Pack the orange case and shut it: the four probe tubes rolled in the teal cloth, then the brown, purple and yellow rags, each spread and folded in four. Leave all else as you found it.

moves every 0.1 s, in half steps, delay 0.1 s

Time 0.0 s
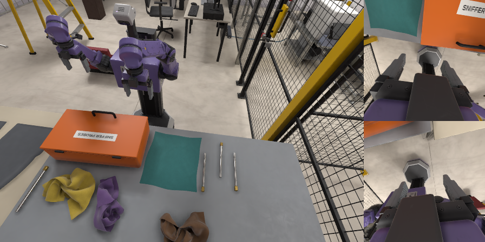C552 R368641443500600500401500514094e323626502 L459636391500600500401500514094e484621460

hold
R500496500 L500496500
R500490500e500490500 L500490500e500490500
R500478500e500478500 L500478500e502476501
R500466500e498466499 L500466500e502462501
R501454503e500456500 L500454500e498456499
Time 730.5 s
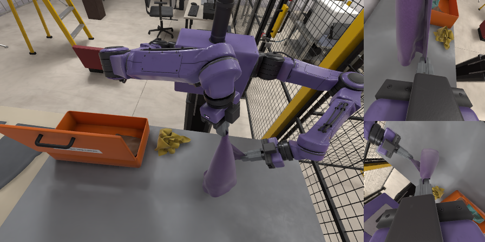C552 R536602320527596497432517429002e454577364 L567645322424564511511496599002e666599377

R492514530502480501500e485516499 L535482519502502479500
R493514528500480500500 L535480519502502479500
R493516528499480502500 L533480518500504478500
R494518530499480502500 L533478518500504478500
R496518531499480502500 L532478518502504479500
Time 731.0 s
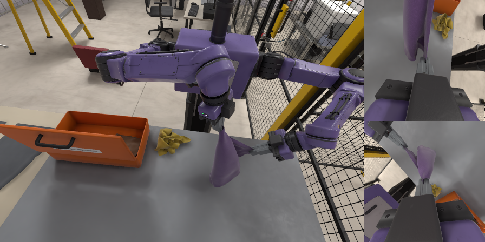C552 R534605326527596501442516420002e451580364 L574641326434574512512494599002e668597380

R497518530500480500500 L532476518502504479500
R498520528500480500500 L531476519502504479500
R499522529500480500500e492520498 L531474519500504478500
R500522531499480502500e492522498 L531474519502502479500
R500522531499480502500 L529472518502504479500
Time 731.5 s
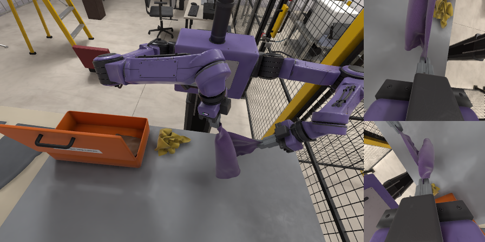C552 R534610333526597504457515411002e448584365 L582635331449585514513492599002e669596383

R500522531500480500500 L528472520502504479500
R501524530500480500500 L526470519500504478500
R503526530500478500500 L523470520501504476500
R507526532499478502500 L523470520501504476500
R508526533499478502500 L522468519502504477500
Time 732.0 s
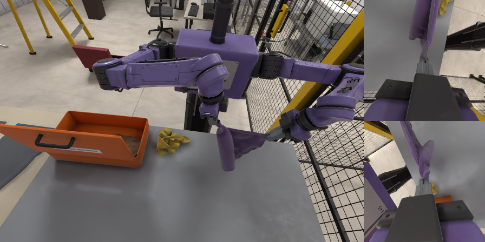C552 R535615340524597508470515406002e447587365 L588629335464592515513490599002e669593383

R509526531499480502500 L522468519502502477500
R509524527500482500500e503524493 L518472518501502480500
R507520521500484500500 L514478516502502483500
R506514516500488500500 L508484511501502489500
R504510511 L505488507502502492500
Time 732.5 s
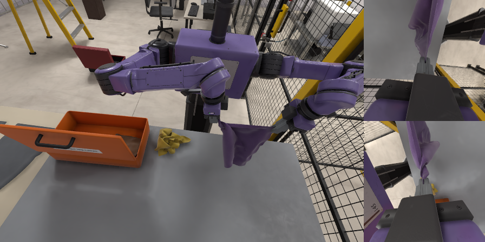C552 R537621346523597510484514402002e447592363 L592623339479596516513487598002e667589382

hold
hold
hold
hold
hold
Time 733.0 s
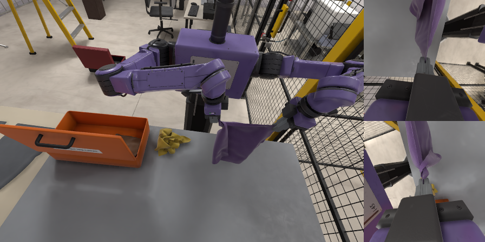C552 R537622347522597511486514402002e447592363 L593622339481597516514486598002e667588381

L500500500
hold
hold
hold
hold
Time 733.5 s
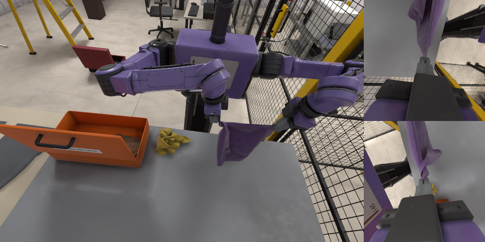C552 R537622347522597511486514402002e447592363 L593622339481597516514486598002e667588381

hold
hold
hold
hold
hold
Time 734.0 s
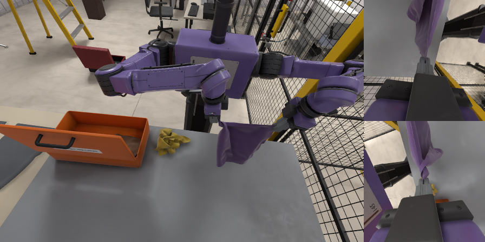C552 R537622347522597511486514402002e447592363 L593622339481597516514486598002e667588381

hold
hold
hold
hold
hold
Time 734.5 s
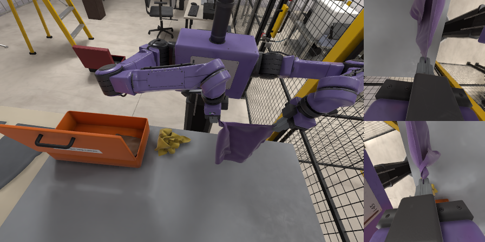C552 R537622347522597511486514402002e447592363 L593622339481597516514486598002e667588381

hold
hold
hold
hold
hold
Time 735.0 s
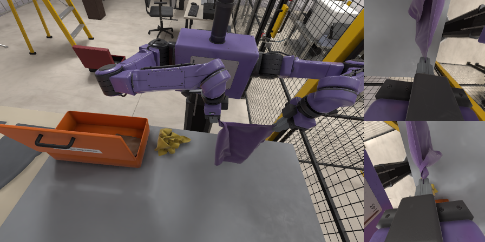C552 R537622347522597511486514402002e447592363 L593622339481597516514486598002e667588381

hold
hold
hold
hold
hold
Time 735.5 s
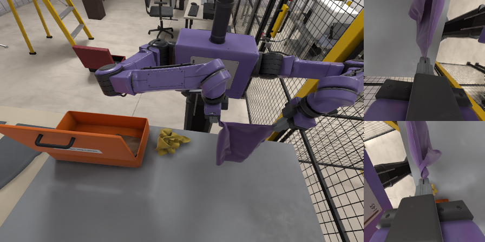C552 R537622347522597511486514402002e447592363 L593622339481597516514486598002e667588381

hold
hold
hold
hold
hold
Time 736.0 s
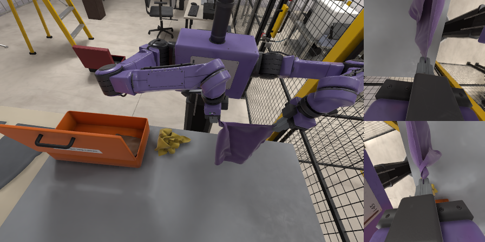C552 R537622347522597511486514402002e447592363 L593622339481597516514486598002e667588381

hold
hold
hold
hold
hold
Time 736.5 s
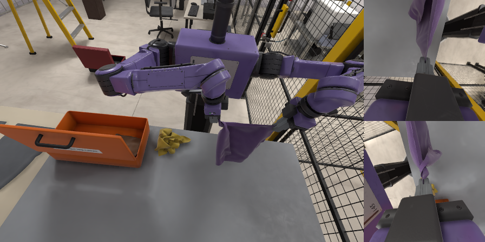C552 R537622347522597511486514402002e447592363 L593622339481597516514486598002e667588381

hold
hold
hold
hold
hold
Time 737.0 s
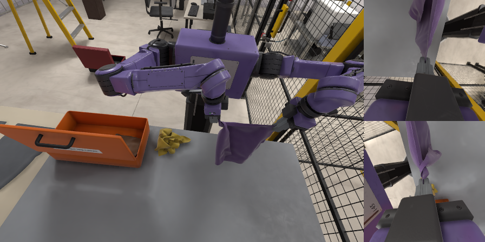C552 R537622347522597511486514402002e447592363 L593622339481597516514486598002e667588381

hold
hold
hold
hold
hold
R500500500500502500500
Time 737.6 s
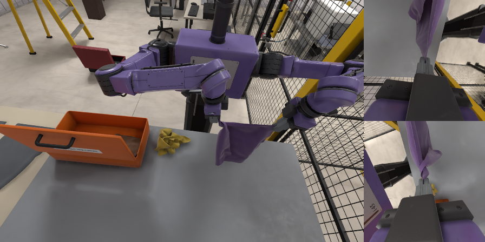C552 R537622347522597511486514402002e447592363 L593622339481597516514486598002e667588381

R500500500499506502500
R500500500499512502500
R500500500498520504500
R500500500498528504500
R500498500497536505500e497480505
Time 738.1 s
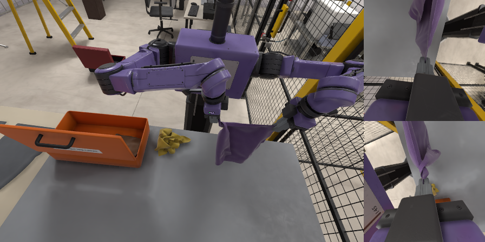C552 R537622347522597509479514403002e447591363 L593622339481597516514486598002e667588381

R499500502497538505500
R500500500497540507500
R500500500497540507500
R500498500497542507500e504472506
R499498502497542505500
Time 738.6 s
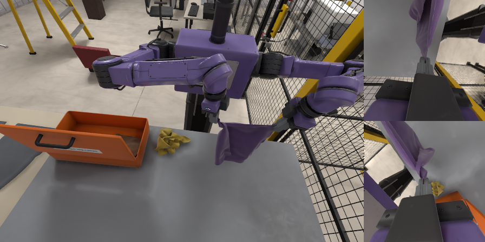C552 R537622347519598501451510413002e447585365 L593622339481597516514486598002e667588381

R499500502497542505500
R498500499497540505500
R498500499497540505500
R500498500498542504500
R499498502498542504500e510472507
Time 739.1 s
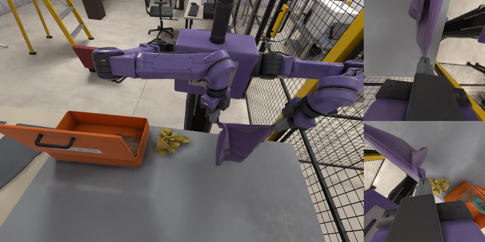C552 R537622347513599493423505436002e449576367 L593622339481597516514486598002e667588381

R499500502501542503500
R500500500502540501500
R500500500503540499500
R500498500503542499500e507478508
R500500500502542501500
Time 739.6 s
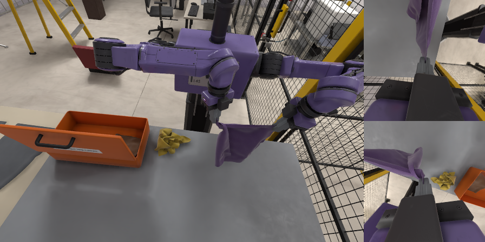C552 R537622347509599490408504461002e450572369 L593622339481597516514486598002e667588381

R500500500502542501500
R498500499502542501500
R498498499503542499500e508478511
R497498501502540501500
R499500502502540501500
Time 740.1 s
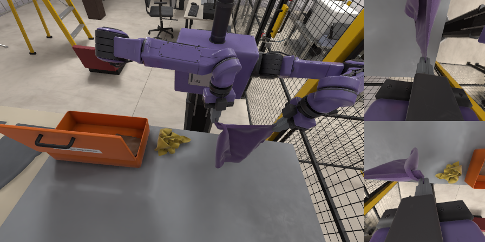C552 R537622347505599490400505493002e452566371 L593622339481597516514486598002e667588381

R499500502502536501500
R500500500500530500500e506488505
R500500500500520500500
R500500500500512500500
hold
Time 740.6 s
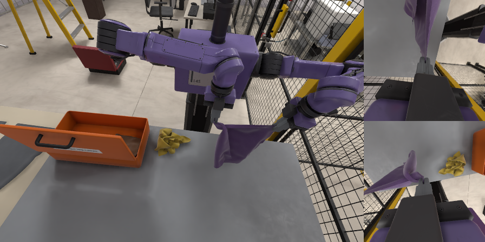C552 R537622347502599490402504520002e455562373 L593622339481597516514486598002e667588381

hold
R499500502500502500500
hold
hold
hold
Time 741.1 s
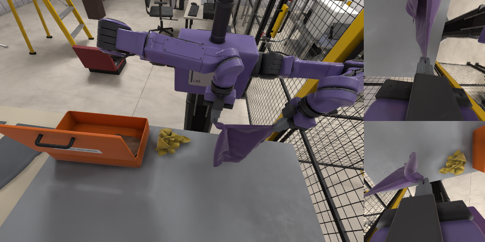C552 R537622347502599490403504522002e455562373 L593622339481597516514486598002e667588381

hold
hold
hold
hold
hold
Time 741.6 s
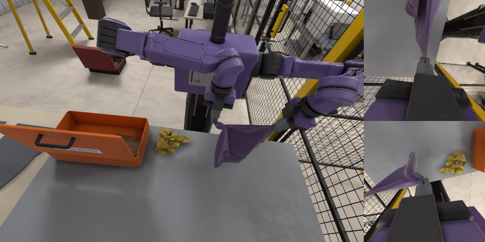C552 R537622347502599490403504522002e455562373 L593622339481597516514486598002e667588381

hold
hold
hold
hold
hold
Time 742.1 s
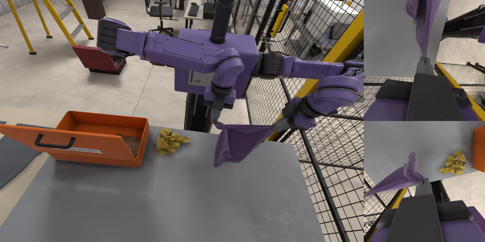C552 R537622347502599490403504522002e455562373 L593622339481597516514486598002e667588381

hold
hold
hold
hold
hold
hold
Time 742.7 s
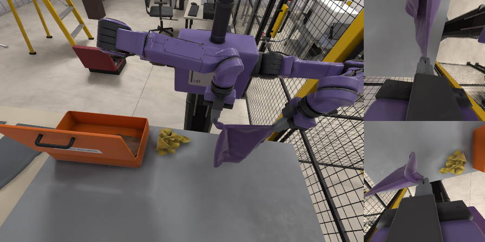C552 R537622347502599490403504522002e455562373 L593622339481597516514486598002e667588381

hold
R499502497500498500500 L501498498499500497500
R500504496498498499500 L500494496
R502508492497496496500 L500488491497500492500
R503512488495492496500 L498482486496500489500
R504518482495490493500 L496476480495502482500
R506522478493488492500 L493470477494502479500
